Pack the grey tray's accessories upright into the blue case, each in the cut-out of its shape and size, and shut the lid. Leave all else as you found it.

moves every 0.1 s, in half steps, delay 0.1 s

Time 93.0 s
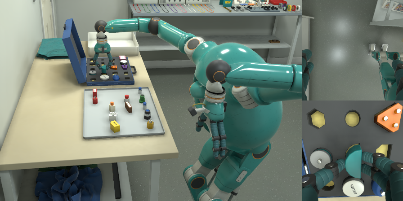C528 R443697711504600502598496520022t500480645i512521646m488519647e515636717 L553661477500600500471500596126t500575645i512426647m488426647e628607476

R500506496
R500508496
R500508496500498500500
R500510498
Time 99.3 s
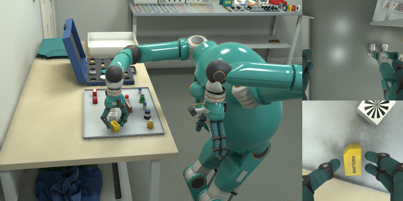C528 R470704568499600502584500554040t500471646i512528646m488528647e484652641 L553661477500600500471500596126t500575645i512426647m488426647e628607476

hold
Rt500506500i500495500m500495500
hold
Rt500506500m500495500
Rt500506500i500495500m500495500
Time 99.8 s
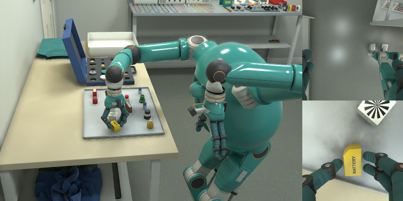C528 R470704568499600502584500554030t500476646i512524646m488524647e484652641 L553661477500600500471500596126t500575645i512426647m488426647e628606476

Rt500506500i500495500m500495500
Rt500506500i500495500m500495500
Rt500502499i500499500m500499500
Rt500505498i500497499m500497499
Rt500508497i500495498m500494498
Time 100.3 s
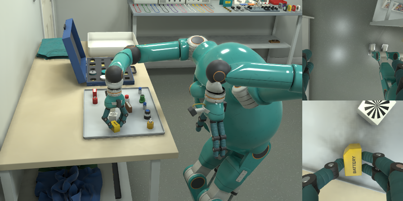C528 R470704568499600502584500554025t500479646i512521647m488521647e484652641 L553661477500600500471500596126t500575645i512426647m488426647e628606476

Rt500510496i500493497m500493497
Ri500494498
Rt500510497i500493498m500493498
hold
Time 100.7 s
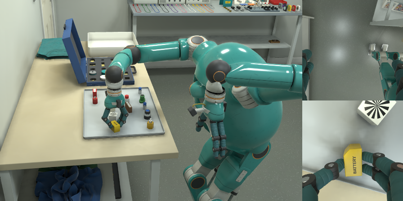C528 R470704568499600502584500554023t500480645i512521646m488521646e484652641 L553661477500600500471500596126t500575645i512426647m488426647e628607476

hold
R500484500
R500466504
R499444522
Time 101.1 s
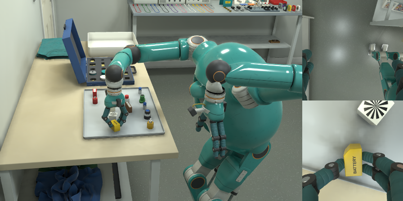C528 R470702568499600502584500554023t500480646i512521646m488521647e484651641 L553661477500600500471500596126t500575645i512426647m488426647e628607476

R497432546500502500500
R493436577500504500500
R493452603500508500500
R492470619500510498500
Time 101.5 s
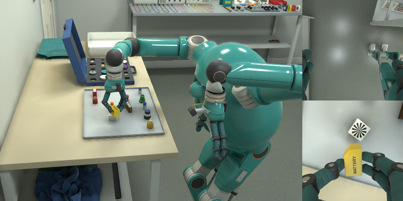C528 R469688584498600501586501551023t500480646i512521646m488521647e483644656 L553661477500600500471500596126t500575645i512426647m488426647e628606476

R490482623502510498500
R490492623502510498500
R490496623502510498500
R490498623502512498500
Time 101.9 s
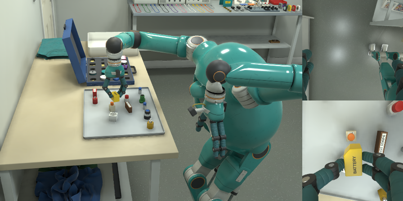C528 R467686611499600502590500544023t500480646i512521646m488521647e488642680 L553661477500600500471500596126t500575645i512426647m488426647e628606476

R490500623500512498500e549482605
R490500623500512500500e557478600
R490500623502510500500e560476588
R490498621502510500500
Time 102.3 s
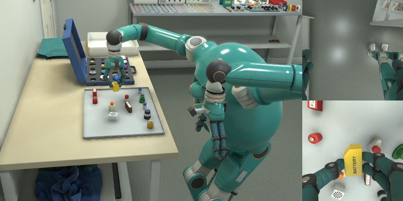C528 R465686637500600502593499536023t500480646i512521646m488521647e500638701 L553661477500600500471500596126t500575645i512426647m488426647e628607476

R490498623502512498500
R490498623502512498500
R488500623502510500500
R488500623502510500500
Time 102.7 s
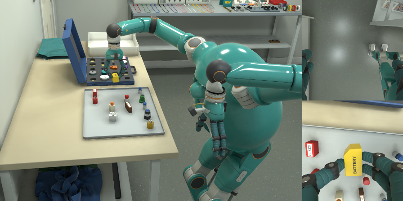C528 R463686660501600502596498529023t500480646i512521646m488521647e511634713 L553660477500600500471500596126t500575645i512426647m488426647e628607476

R490498623500512500500
R490500623500512500500
R490502623502512500500
R490510619502510500500
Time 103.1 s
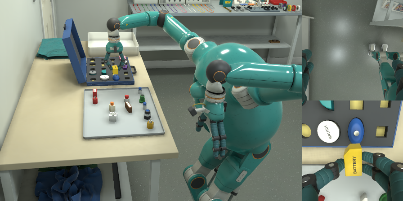C528 R461686690502600502598497520023t500480646i512521646m488521647e527626722 L553661477500600500471500596126t500575645i512426647m488426647e628607476

R490518613502508500500
R492530593
R495540569502502500500
R497540538
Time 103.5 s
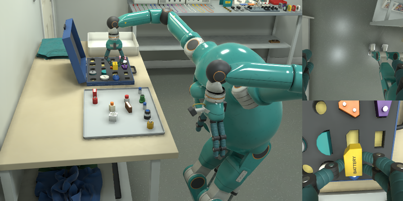C528 R459691709503600502599497516023t500480646i512521646m488521647e530624723 L553661477500600500471500596126t500575645i512426647m488426647e628607476

R499530514
R500516504
hold
hold
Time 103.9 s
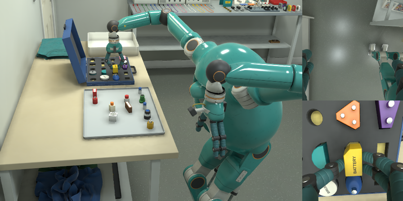C528 R459696712503600503599497516023t500480646i512521646m488521647e530625723 L553661477500600500471500596126t500575645i512426647m488426647e628607476

hold
R500502498
R500506498498500502500
R500508498
R500508500
R500510500
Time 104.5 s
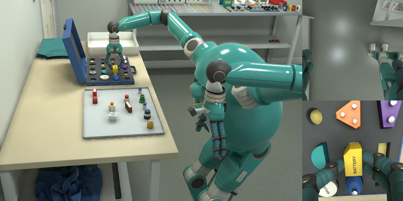C528 R459697712502600502599498516023t500480646i512521646m488521647e530625723 L553661477500600500471500596126t500575645i512426647m488426647e628607476

R500510500
R500510500
R500510500
R500510500
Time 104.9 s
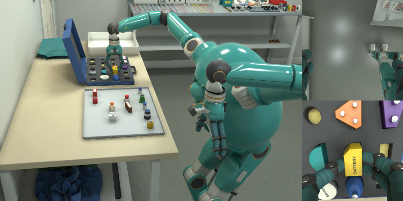C528 R459700712502600502599498516023t500480646i512521646m488521647e530625723 L553661477500600500471500596126t500575645i512426647m488426647e628607476

R500510500
R500510498
R500510498
R500508500
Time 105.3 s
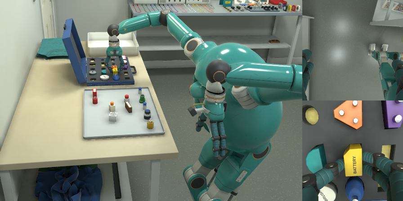C528 R459702712502600502599498516023t500480646i512521646m488521647e529626723 L553661477500600500471500596126t500575645i512426647m488426647e628607476

hold
hold
hold
Rt500504499i500496499m500496499
Rt500501500i500499500m500499500
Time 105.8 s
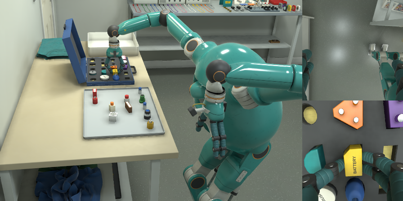C528 R459703712502600502599498516023t500480646i512521646m488521647e529626723 L553661477500600500471500596126t500575645i512426647m488426647e628607476

R500498500t500499500i500502500m500502500
Rt500497500i500503500m500503500
Rt500496500i500504500m500504500
Rt500491500i500508500m500507500
Rt500490500m500507500
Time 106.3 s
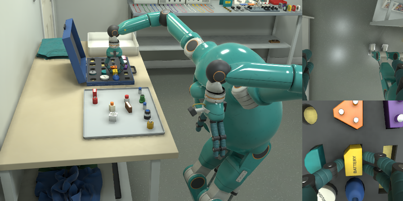C528 R459703712502600502599498516030t500477646i512524647m488524647e529626723 L553661477500600500471500596126t500575645i512426647m488426647e628607476

Rt500493499
hold
hold
R500492500m500501500
